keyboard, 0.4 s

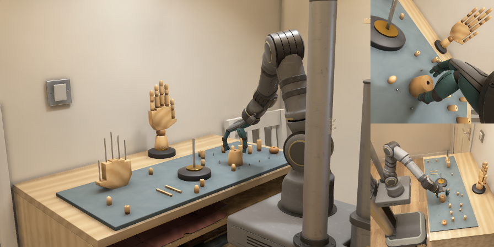R 162 405 1433, 0 100 0, -80 0 60, 56, tips 13 5 104, 20 74 106, 5 73 105. Base. Camera 474, -1 21 98, 100 3 0

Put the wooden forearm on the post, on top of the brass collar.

> f9 x14 thumb 0 5 0 index 0 -3 0 middle 0 -5 0
